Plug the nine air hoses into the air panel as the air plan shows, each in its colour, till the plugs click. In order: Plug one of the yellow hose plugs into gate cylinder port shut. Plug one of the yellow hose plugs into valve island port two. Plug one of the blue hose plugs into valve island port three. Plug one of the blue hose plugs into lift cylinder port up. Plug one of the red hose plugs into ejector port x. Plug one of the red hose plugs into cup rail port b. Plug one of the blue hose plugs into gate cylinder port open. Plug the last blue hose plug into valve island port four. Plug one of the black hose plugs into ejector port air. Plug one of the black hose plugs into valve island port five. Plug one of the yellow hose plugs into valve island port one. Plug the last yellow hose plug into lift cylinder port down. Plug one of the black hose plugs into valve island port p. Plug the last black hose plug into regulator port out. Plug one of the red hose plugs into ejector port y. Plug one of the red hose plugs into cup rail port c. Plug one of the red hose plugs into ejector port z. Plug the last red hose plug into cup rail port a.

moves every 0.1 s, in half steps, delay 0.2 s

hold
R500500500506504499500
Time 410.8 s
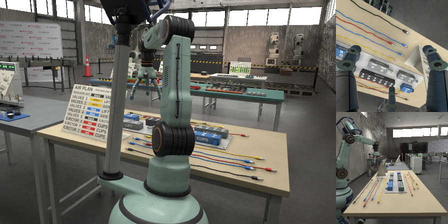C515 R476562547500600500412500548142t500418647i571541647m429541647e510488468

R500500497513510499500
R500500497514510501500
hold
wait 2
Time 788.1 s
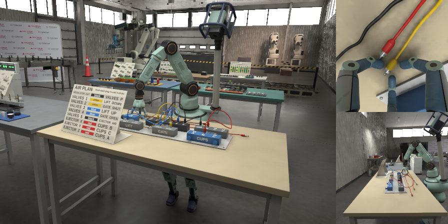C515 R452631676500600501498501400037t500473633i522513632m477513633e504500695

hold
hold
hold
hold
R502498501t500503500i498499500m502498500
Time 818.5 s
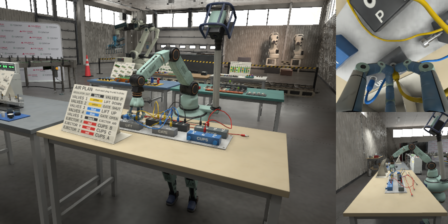C515 R456614615500600499496499400003t500495628i512508632m490500629e507511673

R495514494t500514491i478486479m521494483
R495516494t500514490i477486478
R495518494m521494482
R495520494503500500500i477485478
hold
Ri480491483
Rt500495505i501504504m500506504
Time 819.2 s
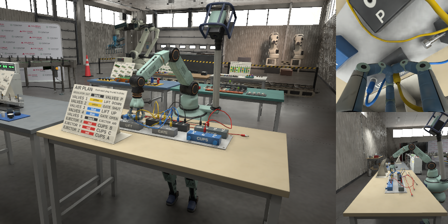C515 R456616616500600500496500400000t500496628i509502629m491500629e506512673

Ri498502504m504504504
R497510490t500495504
Ri495502501m506503501
Ri493502500m507502500
Ri493502500m508502499
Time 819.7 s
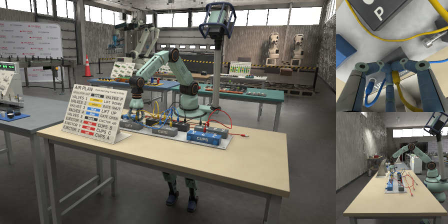C515 R456616615500600500496500400004t500492632i511500632m489499633e506512672

Ri493502500m508502499
Rt500496500i502505499m499507499
R500506497t500485501i513512499m488515498
R501504498t500485501i515515498m486517498
R501500498t500489500i514514499m485515499
R502496501i504506500m490511499
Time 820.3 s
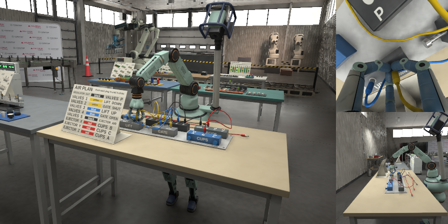C515 R456617615500600500496500400018t500482633i516506632m485506632e506512672

R500496503m494507500
Ri497499501
Ri497498501m500500501
Rt500501500m502498502
Rm504497502
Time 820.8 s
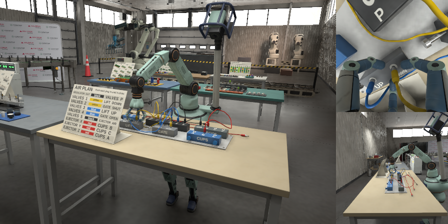C515 R456616615500600500496500400041t500475633i523514632m473519631e507512673

Ri499499500m504496502
R500496497m504495501
R497490493m504495500
R497486493m504496500
R497486493
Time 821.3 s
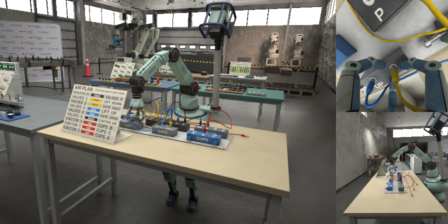C515 R456615615500600500496500400035t500476633i521513633m477515633e507512672

R497486493m501499500
R496486492
R497490493
hold
hold
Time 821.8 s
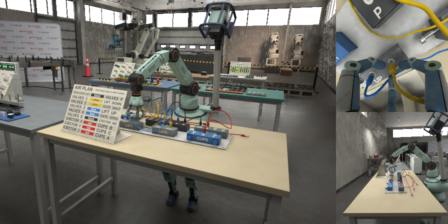C515 R455611613500600500496500400032t500476633i521512633m480512633e507512672

Ri500499500
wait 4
Ri500501500
hold
hold
R502500504t500505500i496498500m505497500
R503498507
Rt500505500i496497500
R502500501t500504500i496497500m505497499
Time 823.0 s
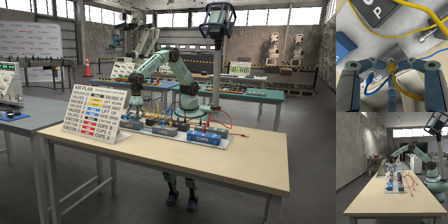C515 R456611613500600500496500400025t500480633i519511633m483510633e507512673

Rt500503500i496498500m505497500
Rt500504500i496498500m505497500
Rt500504500i496498500m504497500
Rt500504500i496498500m500500499
Rt500504500i499500500
